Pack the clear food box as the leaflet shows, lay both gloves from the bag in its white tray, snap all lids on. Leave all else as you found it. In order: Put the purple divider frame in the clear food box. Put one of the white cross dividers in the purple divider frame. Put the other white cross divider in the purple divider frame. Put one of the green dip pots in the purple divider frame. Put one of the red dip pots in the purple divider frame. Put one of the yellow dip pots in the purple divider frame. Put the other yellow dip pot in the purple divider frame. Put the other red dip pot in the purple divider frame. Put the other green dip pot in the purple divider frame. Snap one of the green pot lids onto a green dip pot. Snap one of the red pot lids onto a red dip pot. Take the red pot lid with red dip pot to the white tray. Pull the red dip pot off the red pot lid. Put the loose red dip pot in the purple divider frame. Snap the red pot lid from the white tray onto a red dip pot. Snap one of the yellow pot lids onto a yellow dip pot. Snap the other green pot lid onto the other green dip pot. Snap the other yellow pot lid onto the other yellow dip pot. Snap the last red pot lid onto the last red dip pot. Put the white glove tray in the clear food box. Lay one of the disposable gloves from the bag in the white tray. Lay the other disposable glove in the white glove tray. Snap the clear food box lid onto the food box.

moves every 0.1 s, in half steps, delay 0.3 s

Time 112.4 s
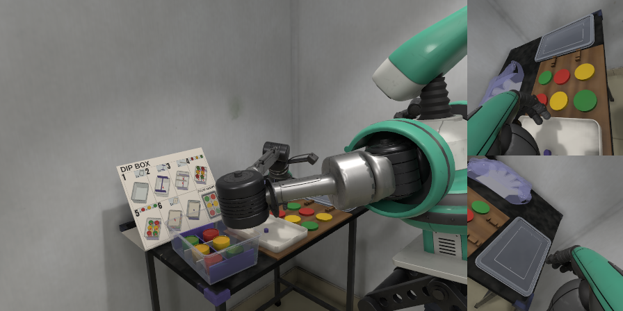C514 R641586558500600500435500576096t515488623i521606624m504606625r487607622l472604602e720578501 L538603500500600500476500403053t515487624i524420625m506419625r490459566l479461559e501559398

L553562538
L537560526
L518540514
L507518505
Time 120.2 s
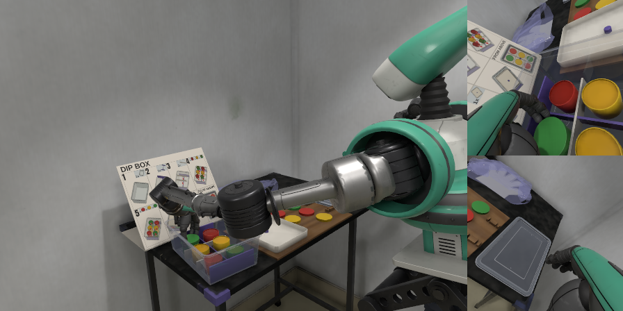C514 R641586558500600500435500576096t515488623i521606624m504606625r487607622l472604602e720578501 L458624486500600501475501403060t515491624i524416626m506415625r490457556l478458551e502565400

L501484499496502501500r500500502l501501504
Lr500500502
Lr500500502l501501503
Lr500500502
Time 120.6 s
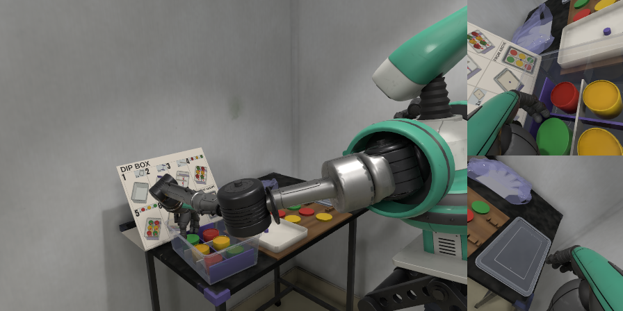C514 R641586558500600500435500576096t515488623i521606624m504606625r487607622l472604602e720578501 L458621486500600500474500404061t515491624i524415626m506415625r490459561l478460555e502564400

Lt500497500i500502500m500503500r500501503
L500500503t500492500i500508500m500508500
Lt500488500i500512500m500512500
Lt500489500i500512500m500512500
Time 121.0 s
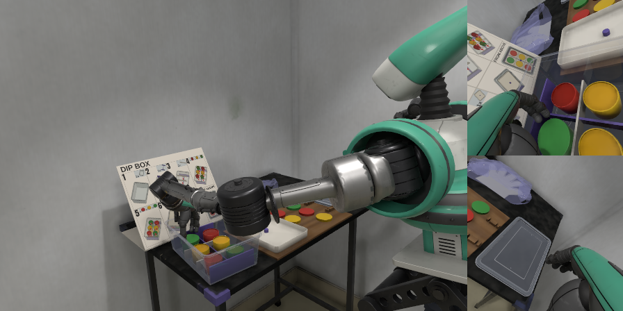C514 R641586558500600500435500576096t515488623i521606624m504606625r487607622l472604602e720578501 L458620486499600499473499404061t515491624i524415626m506415625r490459564l479461559e502563401

L499500501501498499500t500490500i500511500m500511500
Lt500492500i500506500m500505500
L501500501500500500500t500497500i500504500m500504500
Lm500501500
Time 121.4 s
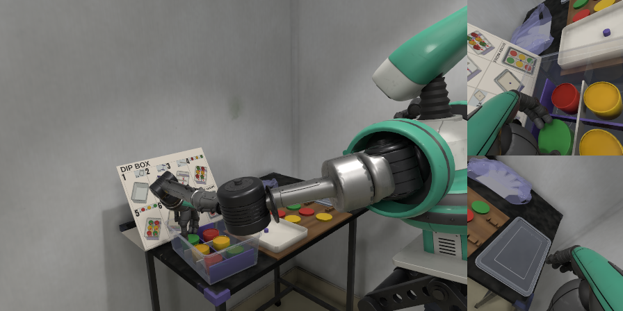C514 R641586558500600500435500576096t515488623i521606624m504606625r487607622l472604602e720578501 L458620487499600499473499404035t515479625i524429626m506429625r490460566l479461559e502563401

L500498500t501495499i500504499m500504499r500500499l500500499
Lt500498500i500501500m500501500r499500500l500499500
L500500500r499500500l500500501
L500508500r500500501l500500501
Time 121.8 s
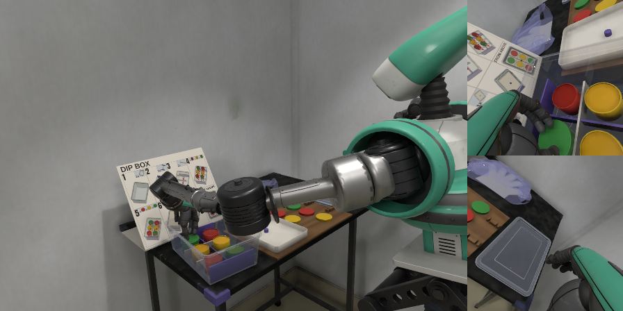C514 R641586558500600500435500576096t515488623i521606624m504606625r487607622l472604602e720578501 L458620487500600499474499404025t515474625i524434626m506434625r490460566l479461559e502564401

L500514500i500499500
L500516500
L499524499
L499532499m500499500
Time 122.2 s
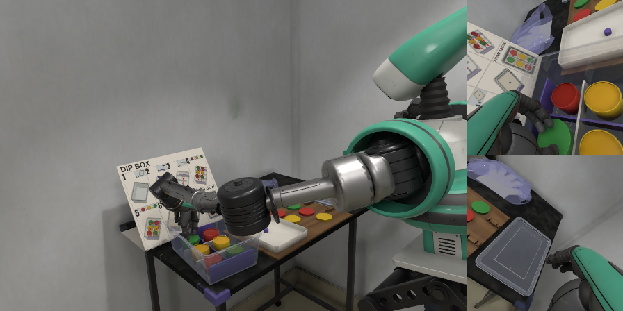C514 R641586558500600500435500576096t515488623i521606624m504606625r487607622l472604602e720578501 L458621487500600499474499404022t515472625i524435625m506435625r490460566l478461560e502564401

L499536499
L499536499i500498501
hold
L500524497t500498500i500497501m500499501
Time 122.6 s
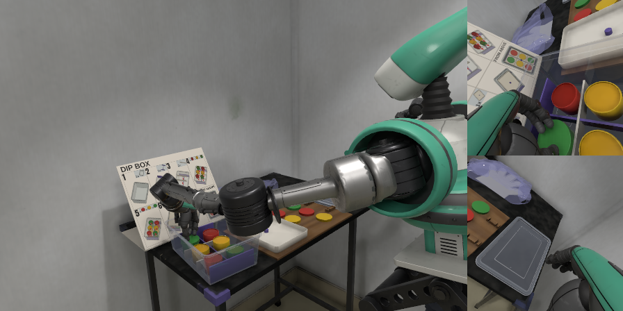C514 R642586558500600500435500576096t515488623i521606624m504606625r487607622l472604602e720578501 L458622487499600500474500403023t515473624i524436625m506435625r490460567l478461560e502564402

L499512496
L497496497i500496501m500499501
L499482499t501498500e499486496
L500482500t501500500i500498500
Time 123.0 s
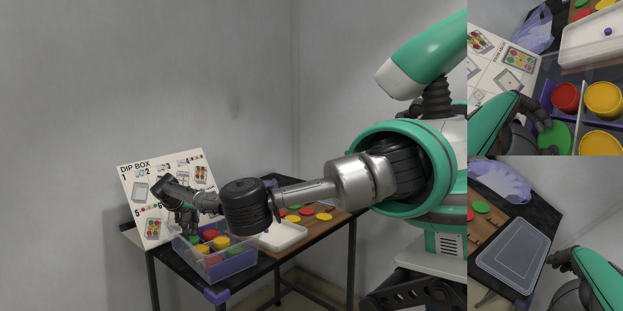C514 R642586558500600500435500576096t515488623i521606624m504606625r487607622l472604602e720578501 L459622487499600499474499403023t515473624i523436625m506434625r490460567l478461560e502565402

Lt500501500i500501500
Li500502499m500501499
L500498500
L500494500t500503500i500499500m500498500
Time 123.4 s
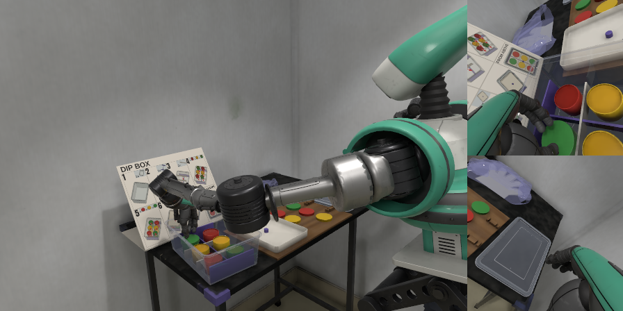C514 R641586558500600500435500576096t515488623i521606624m504606625r487607622l472604602e720578501 L458619487500600499474499404024t515471624i523432626m506433626r490460567l478461560e501563401

L500468500t500508500i500492500m500492500
L503440503t500513500i500487500m500487500
L519426515500498500500t500516500i500484500m500484500
L539432529t500515500i500485500m500485500
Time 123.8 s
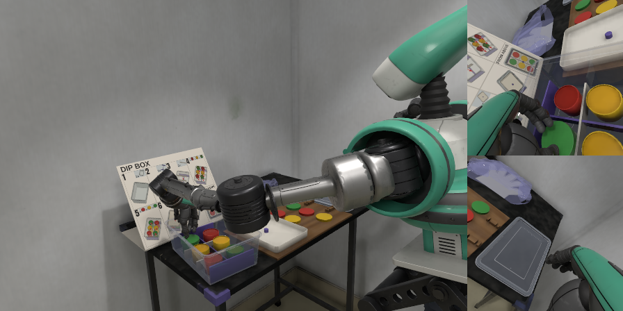C514 R641586558500600500435500576096t515488623i521606624m504606625r487607622l472604602e720578501 L458618487500600499474499404026t515474624i523433625m506433625r490460567l478461560e502562401

L561458544500496500500
L576484558e499490501
L583500563501496499500
L584500564501494499500
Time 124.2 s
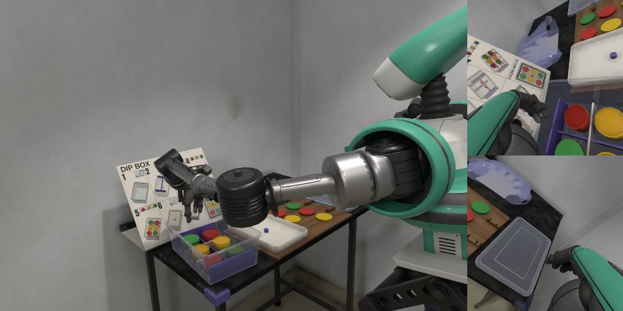C514 R641586558500600500435500576096t515488623i521606624m504606625r487607622l472604602e720578501 L464604491499600499475499403063t515492625i523414625m506414625r490460567l478461560e501558400

L584500564
L584498564500496500500
L583500563500494500500e501496537
L583500563503494500500e502494538
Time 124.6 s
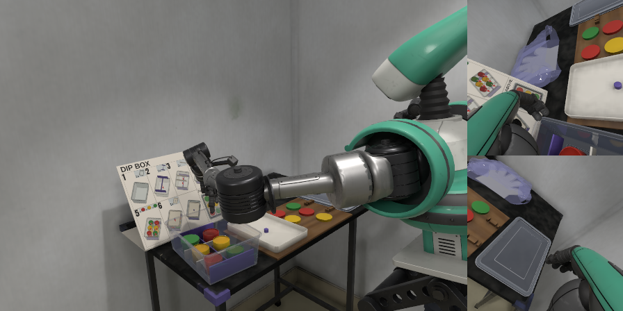C514 R641586558500600500435500576096t515488623i521606624m504606625r487607622l472604602e720578501 L482603504500600499478499402068t515495625i523412625m506412625r490460567l478461560e501557402

L584500561503496500500e503494543
L584498561500496500500
L583500563500496500500
L583500563503494500500
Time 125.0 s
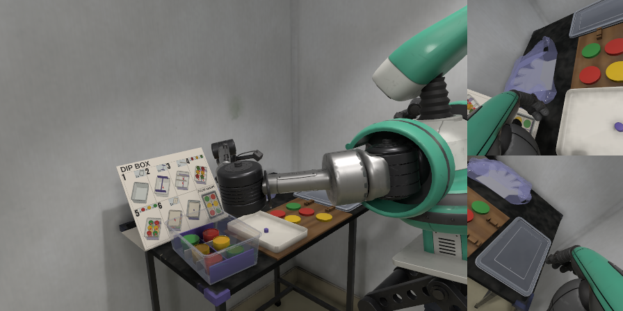C514 R641586558500600500435500576096t515488623i521606624m504606625r487607622l472604602e720578501 L500603518500600500482500402068t515495625i523412625m506412625r490460567l478461560e501557410

L583504563503494500500
L580510560
L571536555500498500500e524508559
L558560544500498500500
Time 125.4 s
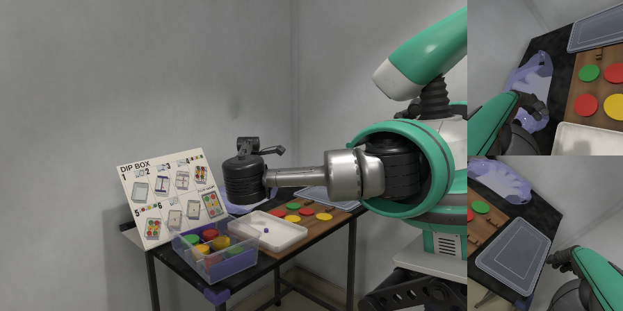C514 R641586558500600500435500576096t515488623i521606624m504606625r487607622l472604602e720578501 L519603531500600500486500401068t515495625i523412625m506412625r490460567l478461560e503557422

L542562532
L529554520
L514530509
hold
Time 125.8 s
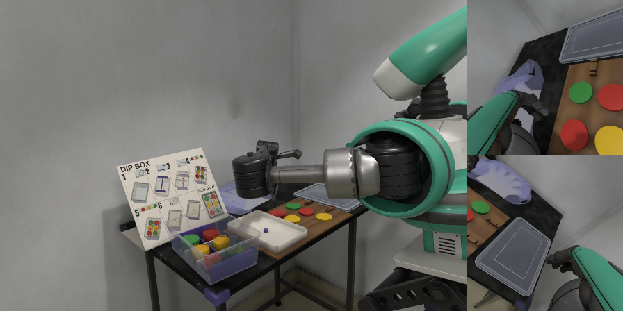C514 R641586558500600500435500576096t515488623i521606624m504606625r487607622l472604602e720578501 L534612542500600500487500401068t515495625i523412625m506412625r490460567l478461560e509559435

hold
hold
L501526501501500501500
L501552504
L501560504
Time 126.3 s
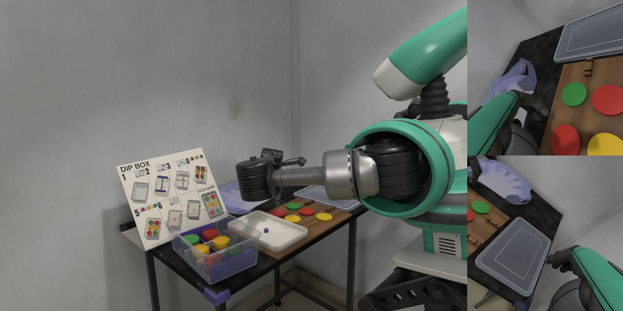C514 R641586558500600500435500576096t515488623i521606624m504606625r487607622l472604602e720578501 L536618543500600500488500401068t515495625i523412625m506412625r490460567l478461560e511562438

L500552503e507518505
L500540500
L500524500
hold
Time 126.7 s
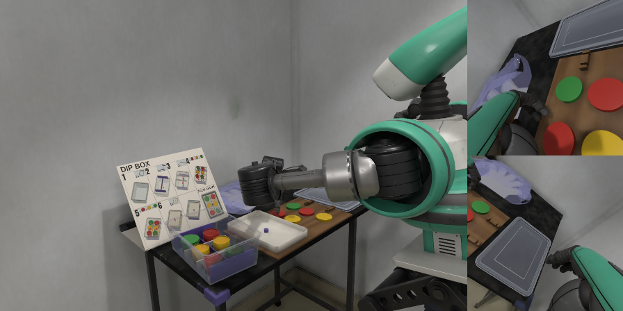C514 R641586558500600500435500576096t515488623i521606624m504606625r487607622l472604602e720578501 L536625544500600501488501401068t515495625i523412625m506412625r490460567l478461560e512566439

hold
hold
Lt500498500i500503500m500503500
Lt500492500i500509500m500508500
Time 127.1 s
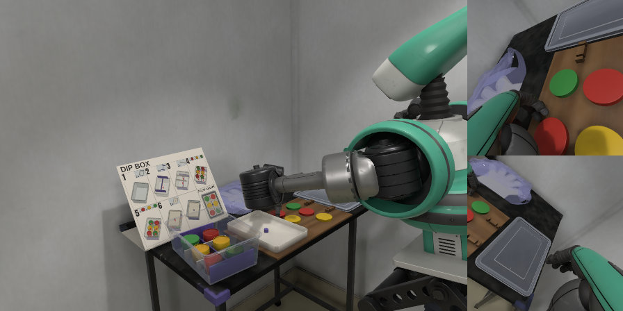C514 R641586558500600500435500576096t515488623i521606624m504606625r487607622l472604602e720578501 L536632544500600501488501401068t515495625i523412625m506412625r490460567l478461560e513568439

Lt500497500i500503500m500505500
Lt500494500i500501500m500503500r500500499l500500499
Lt501489500i500503500m500503500r500500497l501500497
Lt501486499i500505500m500505499
Lt501487499i500505500m500505499r500500497l501499497
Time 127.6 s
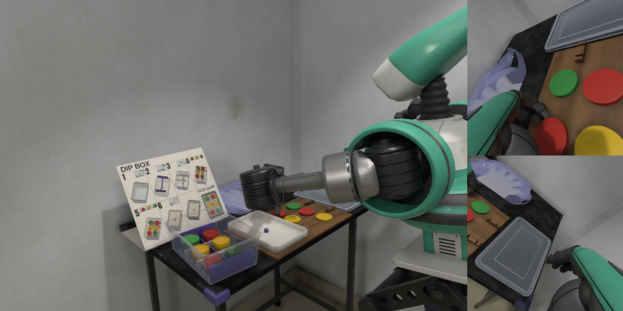C514 R641586558500600500435500576096t515488623i521606624m504606625r487607622l472604602e720578501 L536632544500600501488501401060t515493624i523418625m506416625r490460567l478461560e513568439

L500492500t501487499i500506500m500505500r500500497l501500497
L500478500m500506500r500500497l501500498
L499456501i499507499m500507499r500500497l500500498
L496440498r500500497l500500498
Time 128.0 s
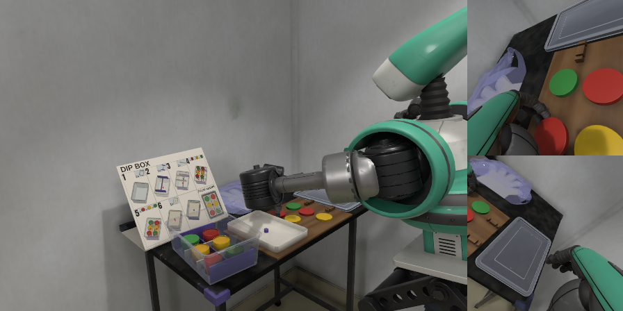C514 R641586558500600500435500576096t515488623i521606624m504606625r487607622l472604602e720578501 L536632544500600501488501401054t515488624i524419625m506418625r490460563l479460556e513568439

L478432482l500500498
L457432466t500488499r500499498l500499498
L439440453e470468446
L430450442e471472437
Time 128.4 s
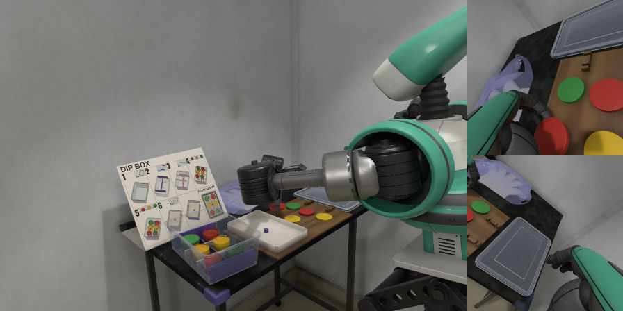C514 R641586558500600500435500576096t515488623i521606624m504606625r487607622l472604602e720578501 L536622544500600501488501401054t515488625i524419625m506419625r490460559l479460554e512565439

L425456441r500499499l500499499e475480433
L425460441e481486437
L423472440499502499500e485490438
L421484439499506499500r499499499e489496440
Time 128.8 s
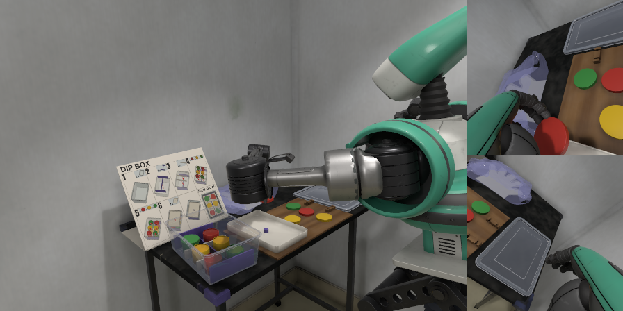C514 R641586558500600500435500576096t515488623i521606624m504606625r487607622l472604602e720578501 L522610533499600501488501401054t515488625i524419625m506419625r490459558l479459552e505559428

L419494436499508499500e492500443
L419498436499508499500
L419502436499508499500
L419500436500508500500
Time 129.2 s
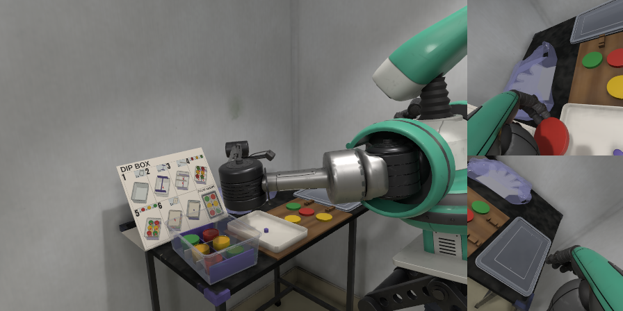C514 R641586558500600500435500576096t515488623i521606624m504606625r487607622l472604602e720578501 L505604521500600501485501401054t515488625i524419625m506419625r490458557l478459551e502557414

L420502435500508500500
L423500438500508500500
L436502450499508499500
L455500465e500494492
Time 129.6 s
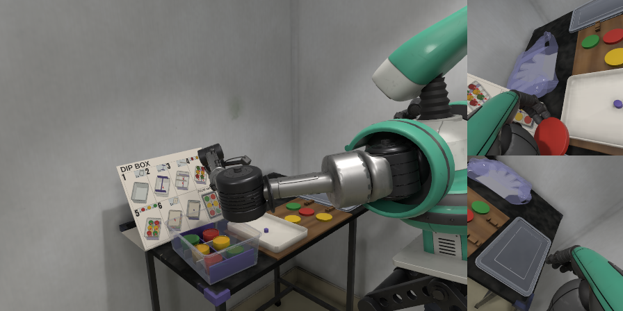C514 R641586558500600500435500576096t515488623i521606624m504606625r487607622l472604602e720578501 L487605507500600502479502402054t515488625i524419625m506419625r490458556l478459551e501558404

L477500483499502501500
L492498494
hold
hold
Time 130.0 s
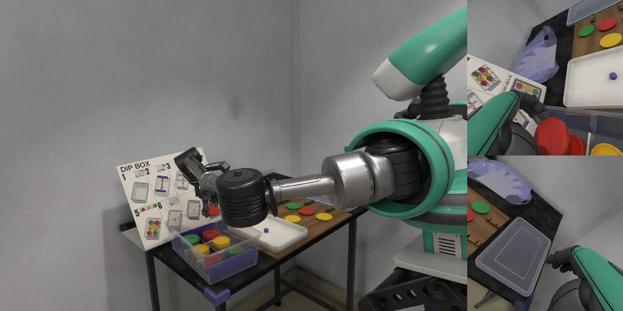C514 R641586558500600500435500576096t515488623i521606624m504606625r487607622l472604602e720578501 L475605498501600501475501403054t515488625i524419625m506419625r490458556l478459551e501558399

L501526501
L503554500
L501568499
L499564499
L501548499
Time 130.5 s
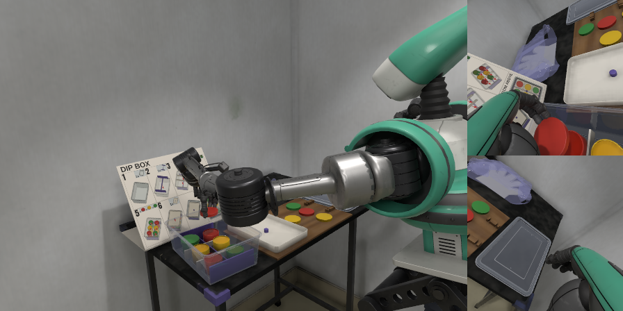C514 R641586558500600500435500576096t515488623i521606624m504606625r487607622l472604602e720578501 L474607497500600501474501403054t515488625i524419625m506419625r490458556l478459551e501558399

L503530500
L500520500
L500518500
hold
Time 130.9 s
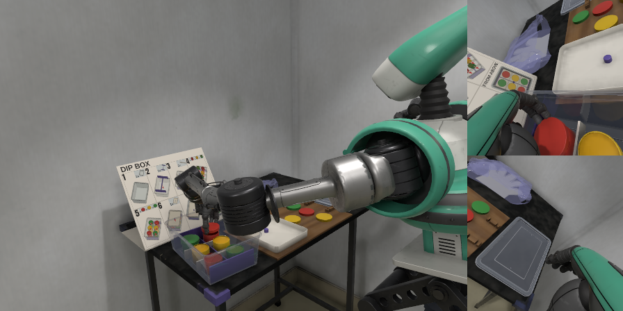C514 R641586558500600500435500576096t515488623i521606624m504606625r487607622l472604602e720578501 L474620497500600501474501403054t515488625i524419625m506419625r490458556l478459551e502563400

hold
hold
hold
hold
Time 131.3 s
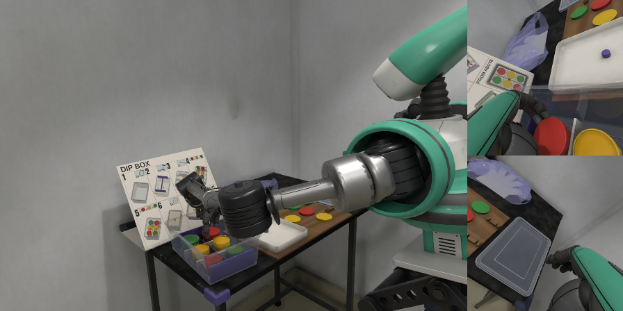C514 R641586558500600500435500576096t515488623i521606624m504606625r487607622l472604602e720578501 L475624497500600501474501403054t515488625i524419625m506419625r490458556l478459551e502565400

L501502499
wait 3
Lt501494500i500503500m500503500
Lt501500500i500501500m500501500
L501500499t500501500i500499500m500499500
Lt500501500i500498500m500498500
L500500500t500502500i500497500m500498500
Lm500498500
hold
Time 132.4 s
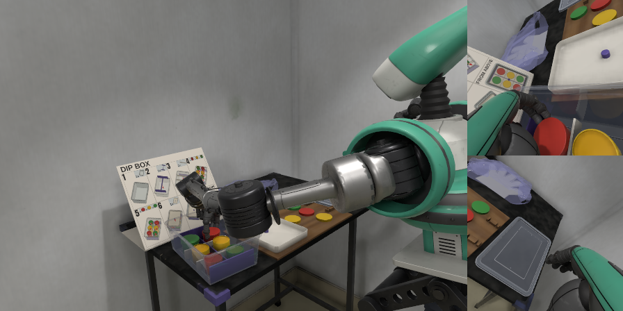C514 R641586558500600500435500576096t515488623i521606624m504606625r487607622l472604602e720578501 L475624497500600501474501403056t514490625i524419625m506418625r490458556l478459551e502565400

L500496500r500501504l500501503
L500490500
L500480500497502500500t501500500r501503504l501502504
L500480500r500501505l501501504
L500490500497500500500l501501504
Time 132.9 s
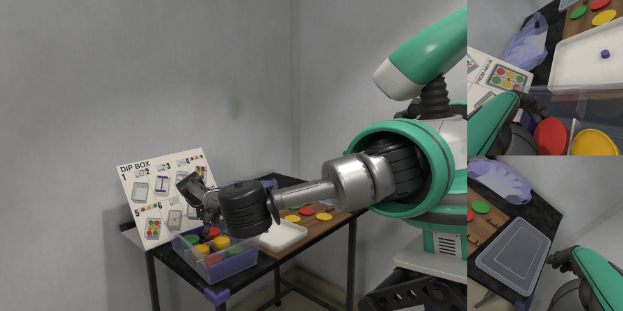C514 R641586558500600500435500576096t515488623i521606624m504606625r487607622l472604602e720578501 L475623497500600501474501403061t514491625i524416625m506416625r490459559l478459553e502565400

L500498500r500499503l500500503
Lr500500502
Ll500500501
Lt500495500i500506500m500506500r500500501
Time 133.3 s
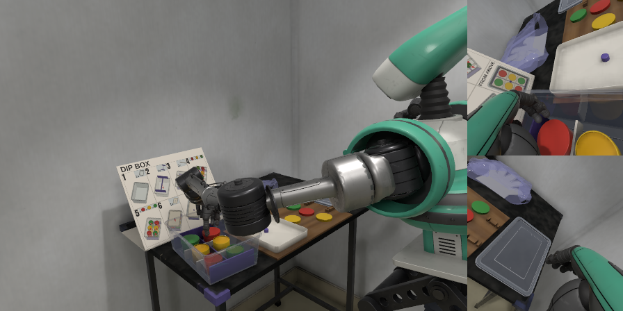C514 R641586558500600500435500576096t515488623i521606624m504606625r487607622l472604602e720578501 L475621497500600499474499404061t515491625i524416625m506415625r490460564l479461558e502564400

Lt500489500i500512500m500511500
L499498501501500501500t500489500i500512500m500512500
Lt500489500i500512500m500512500
L499498501t500490500i500505500m500505500
Lt500497500i500505500m500505500
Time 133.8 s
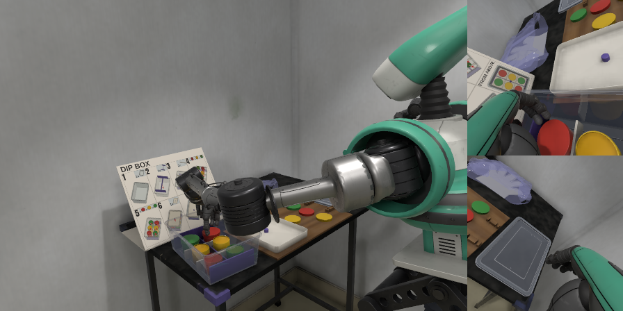C514 R641586558500600500435500576096t515488623i521606624m504606625r487607622l472604602e720578501 L475621497500600499474499404050t515487625i524422625m506421625r490460566l479461559e502564401

Lt500496500
Lt500497499m500503499
Lt501489497i499505499m500505498r500499498l500500498
Lt500499500i499500500m500501500r500500501l500500501
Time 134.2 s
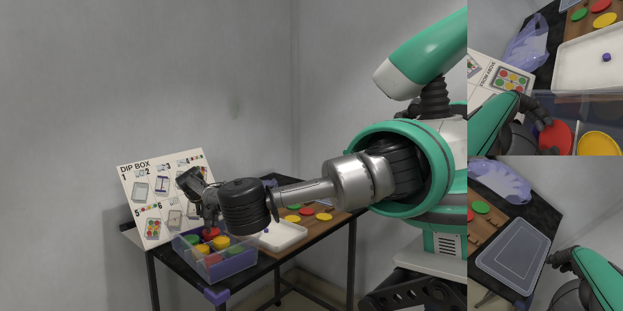C514 R641586558500600500435500576096t515488623i521606624m504606625r487607622l472604602e720578501 L475620498500600499474499404029t515475625i524432625m506431625r490460566l479461559e502564401

L500504500i500499500m500499501r500500501
L500512500e500496503
L500516500
L499520499
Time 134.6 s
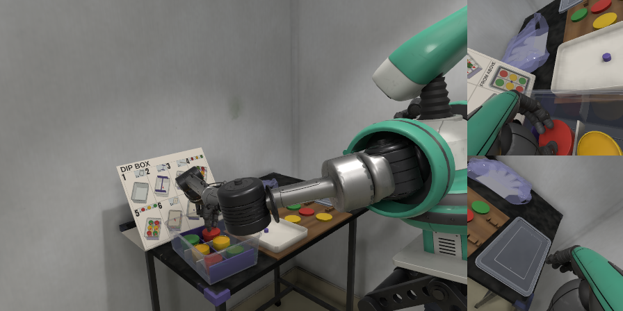C514 R641586558500600500435500576096t515488623i521606624m504606625r487607622l472604602e720578501 L475620498500600499474499404017t516468623i523437625m506436624r490460565l478461558e502564401

L499528499
L499534499t499500500i500498501
L499538499
Lm501498501
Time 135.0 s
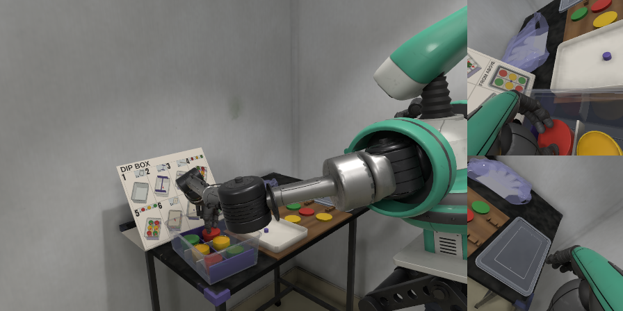C514 R642586558500600500435500576096t515488623i521606624m504606625r487607622l472604602e720578501 L475621498499600500474500403022t515472624i523435625m506435625r490460566l478461560e502563401

L499532496
L499520496i501496501
L497506497m500498501
L499490499m500498501
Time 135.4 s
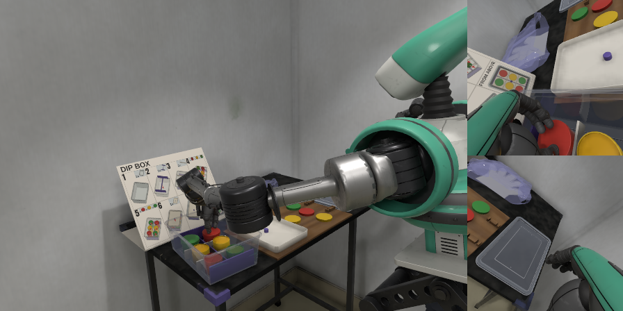C514 R642586558500600500435500576096t515488623i521606624m504606625r487607622l472604602e720578501 L475621498499600500474500403022t515473624i523436625m506435625r490460566l478461560e502563402

L500482497m500498501
hold
L501494499i499501499m500501499
hold
